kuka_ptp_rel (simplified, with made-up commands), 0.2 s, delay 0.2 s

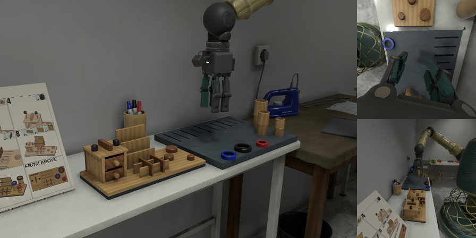R joints 128 27 54 118 -66 -62 8, 611 -22 140, 1 0 -100, 91 -41 0, 52. Torso joints 410. Camera 21 766 377, 65 -71 -28, -73 -68 2

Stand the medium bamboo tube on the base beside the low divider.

PTP_REL {A1 2.25, A2 5.04, A3 -2.63, A4 3.56, A5 -2.24, A6 -0.29, A7 1.74}
SET_torso({t1 1.6})
